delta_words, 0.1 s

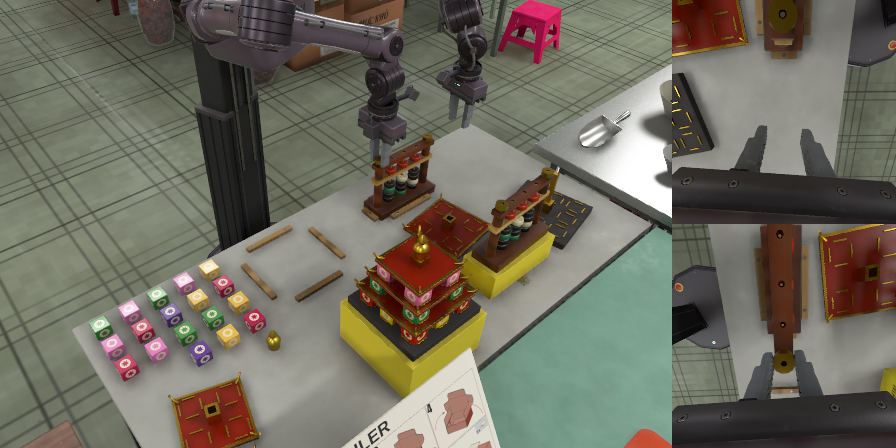R 103 823 1131, 0 100 0, 67 0 -75, 23. L 318 824 1305, 0 100 0, -56 0 83, 38. Base. Camera 1812, 0 67 74, 100 0 0

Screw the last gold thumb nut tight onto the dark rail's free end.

R down 1 cw 27 close 23 L right 0 B500500500
